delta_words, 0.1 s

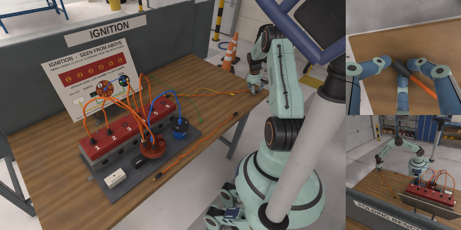R 542 763 1022, 28 96 2, -96 28 -6, 24, tips 0 -30 147, 13 7 147, -14 6 147. Base. Camera 1621, 0 69 72, 100 -1 0

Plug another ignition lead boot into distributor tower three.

R left 2 up 1 tipright 9 close 14t500500500i497501499m506502498 B500500500
